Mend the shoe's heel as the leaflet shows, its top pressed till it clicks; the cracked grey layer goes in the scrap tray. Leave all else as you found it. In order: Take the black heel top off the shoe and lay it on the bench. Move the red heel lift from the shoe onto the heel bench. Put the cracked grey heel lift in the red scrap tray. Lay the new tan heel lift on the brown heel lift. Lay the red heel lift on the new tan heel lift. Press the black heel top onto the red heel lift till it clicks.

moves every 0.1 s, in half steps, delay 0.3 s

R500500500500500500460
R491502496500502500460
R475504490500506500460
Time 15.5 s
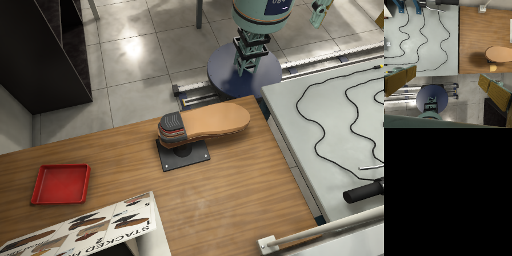C561 R596613389491599487402489487176e595443480

R450510479499514503460
R425514469498522504460
R409518462497530507460
R400518458496534509460
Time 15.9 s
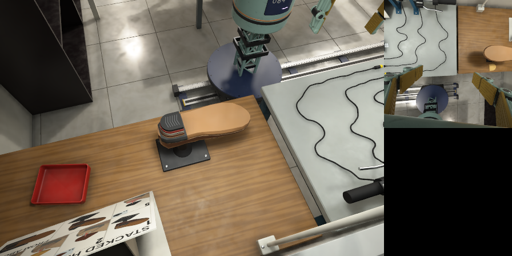C561 R593613387490599488401489490140e595443478

R399516456493538511470
R397514458489540513500
R395512459489542516500
R396510456487542517500
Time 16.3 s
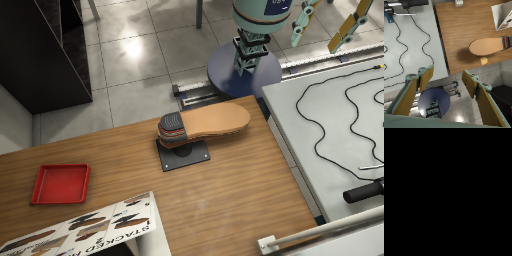C561 R574617379485598489402486511082e589447470

R395510454484542517500
R395508459483542518500
R394506457480540517500
R396504456478540518500
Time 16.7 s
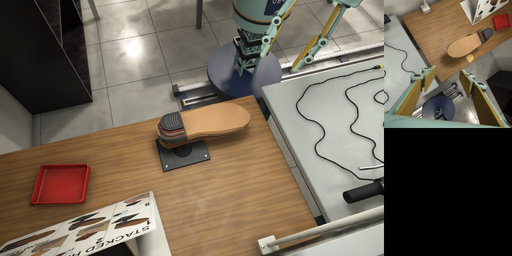C561 R552620370474596489411481541074e583452461

R396504456477540516500
R396504456477538516500
R394504457477536516500
R396504456474534516500
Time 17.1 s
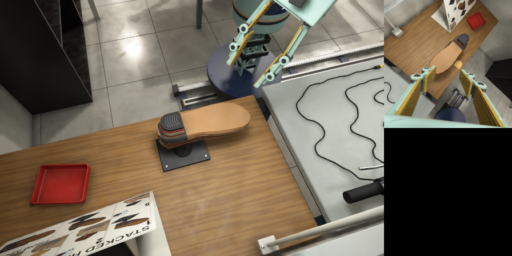C561 R530621361463592487429481568074e576457452

R397506455473532514500
R396506456475530513500
R399512456478528511500
R402518459481524511500
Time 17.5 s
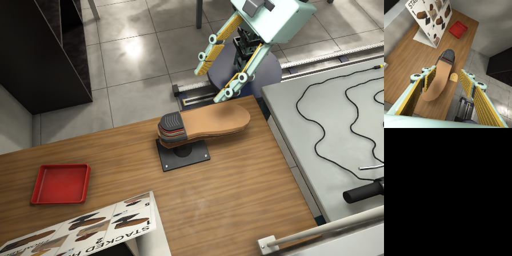C561 R509623351453587484451489586074e568463445

R422522468485516509500
R453524480493508507500
R479518489
hold
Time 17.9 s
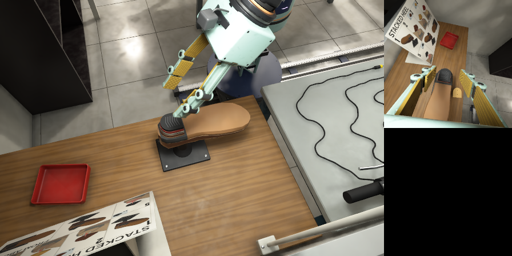C561 R488626343445582484469498595074e559470436

R497500499
R500498500
hold
R503506501
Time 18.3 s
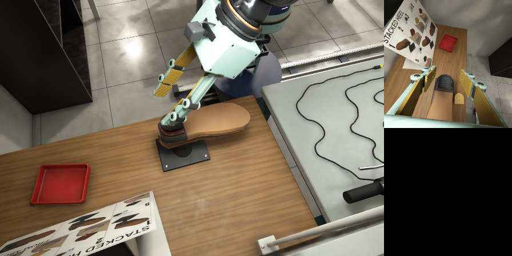C561 R484629341443581483471499596074e556475432

R504516500
R506534499500502500500
R509550499500504500500
R509558499
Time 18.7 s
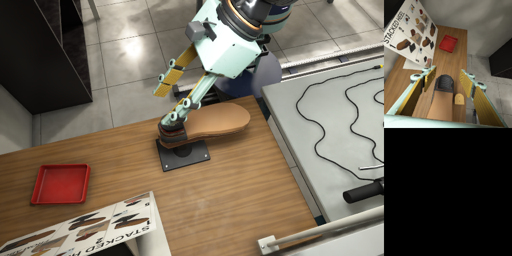C561 R484630341443580483471500596074e556475432

R506550499
R503536501
R500522500
R500512500
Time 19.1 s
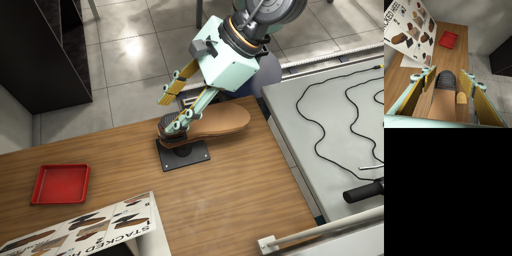C561 R486640341443580484473500596074e556480427

hold
hold
R500500500500500500466
R500500500
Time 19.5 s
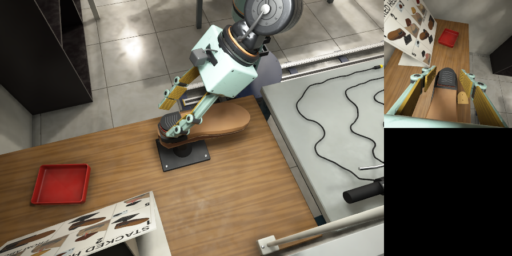C561 R486644341443580484473500596074e555483424

hold
hold
hold
hold
hold
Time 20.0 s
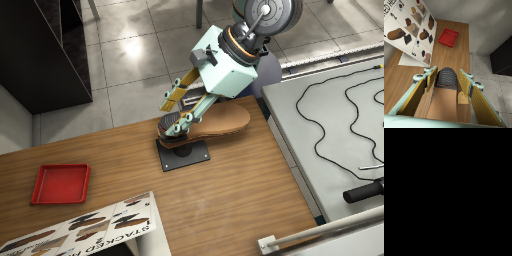C561 R486644341443580484473500596058e555483423

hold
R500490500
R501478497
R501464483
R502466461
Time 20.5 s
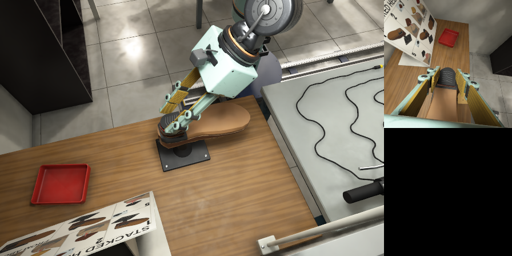C561 R486644340443580484473500596049e555483423

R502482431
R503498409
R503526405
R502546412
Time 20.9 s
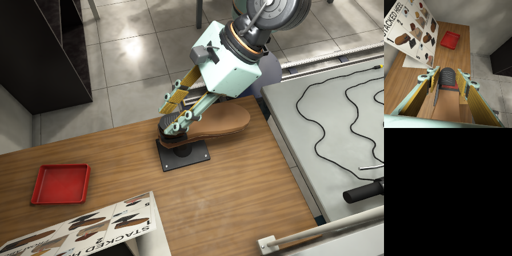C561 R486638335443581484473500596051e556481425

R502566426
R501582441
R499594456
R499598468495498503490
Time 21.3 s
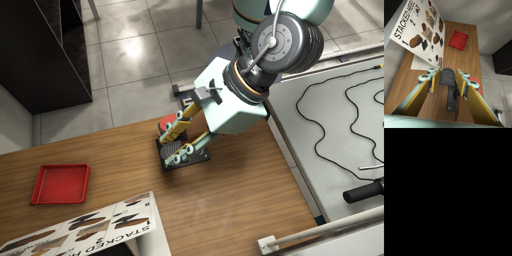C561 R487644316444582487474498597048e557493414

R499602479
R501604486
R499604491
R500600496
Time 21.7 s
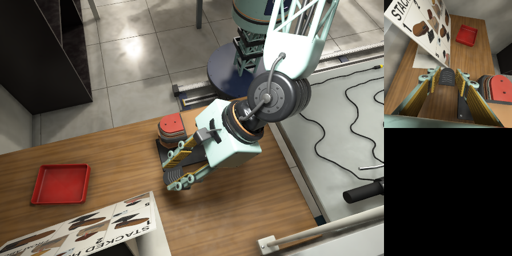C561 R488664308443581486474498597048e556510402

R499586498
R500568500
R501544502
R501528502
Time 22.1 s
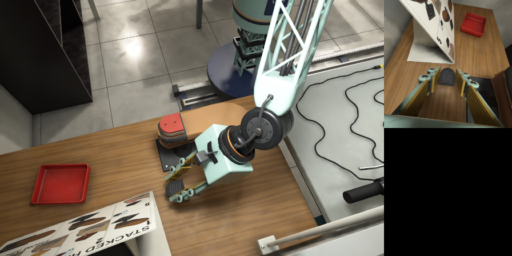C561 R487685306442580485474499596047e554525393

R501512502
hold
hold
R500500500500500500500
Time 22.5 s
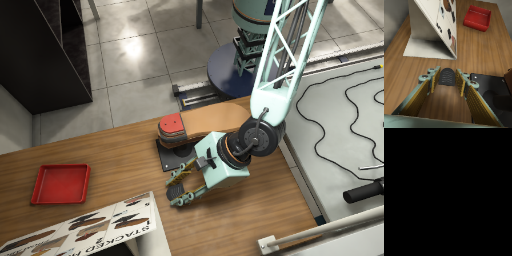C561 R487692306442580484473500596047e554532390

hold
hold
hold
R500500500500500500516
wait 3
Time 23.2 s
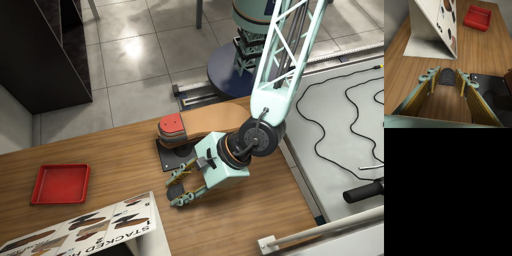C561 R488692306442580484473500596047e554532390

hold
hold
R500488500499500498510
R501472502
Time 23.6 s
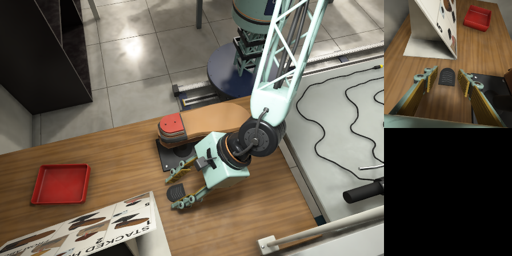C561 R488692306442580484473500596064e554532390

R499442503
R501420502
R499400503
R499394503
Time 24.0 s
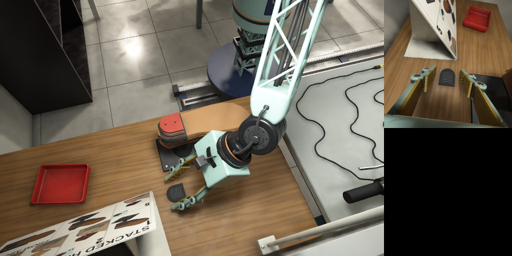C561 R487690306443580483473500596074e554530391

R498394504
R499394510
R499394517
R499398529
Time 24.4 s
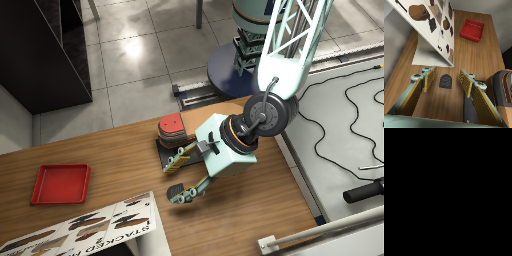C561 R488671306443580483472501596074e555516398

R498408546
R497420565
R494442583
R493466596
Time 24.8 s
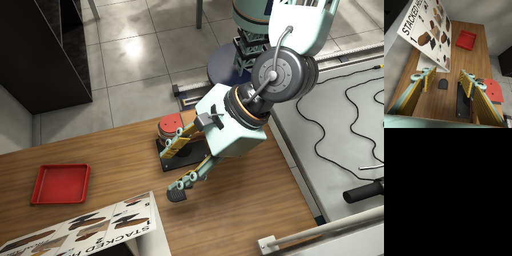C561 R488649310443580482472501596074e557500408

R493494600
R496512594
R496526566
R497528537
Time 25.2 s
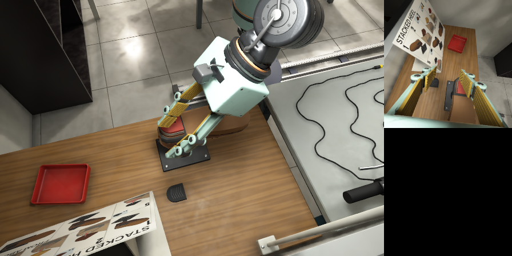C561 R487636326443580482472502596074e557485421

R499522514
hold
hold
hold
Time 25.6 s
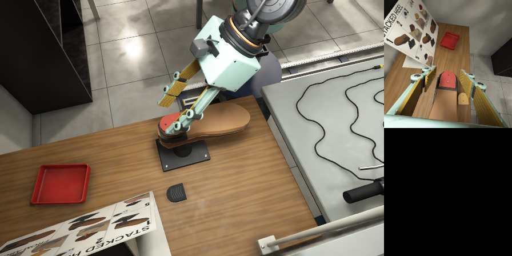C561 R486639340443580482472502596074e556480426

R501510502
R501520502
R500526500
R500524500
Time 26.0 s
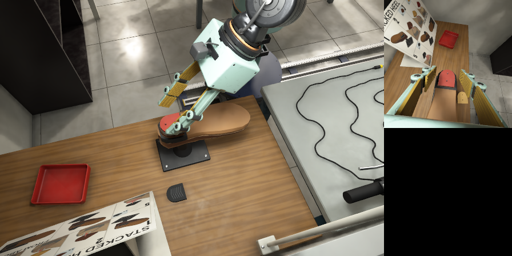C561 R486640340443580483473501596074e556481426

R500518500
R500512500
hold
hold
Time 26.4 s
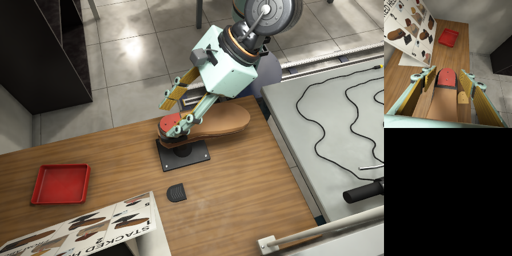C561 R486645341443580484473500596074e555483423

hold
R500500500500500500470
hold
hold
hold
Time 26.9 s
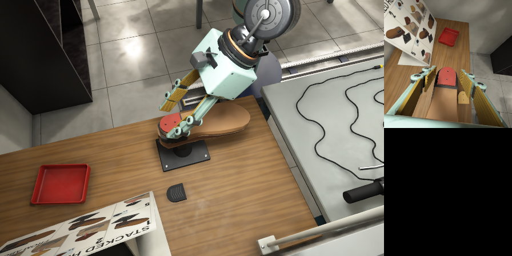C561 R486646341443580484473500596074e555484423

hold
hold
hold
hold
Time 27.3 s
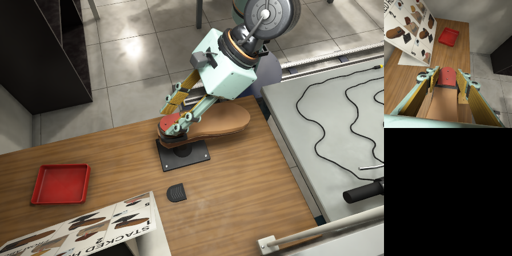C561 R486646341443580483473500596053e555484423

R500488500
R502476499
R504466495
R509466485
R525470461
R542478435
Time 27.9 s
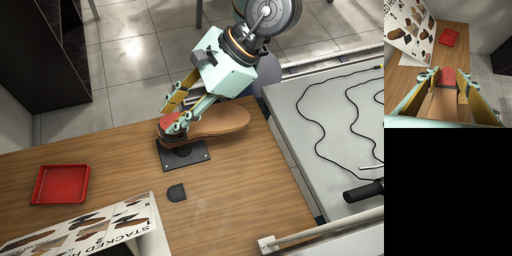C561 R486644341443580483473500596052e555483424

R551502415
R553528409
R546556418
R540576431
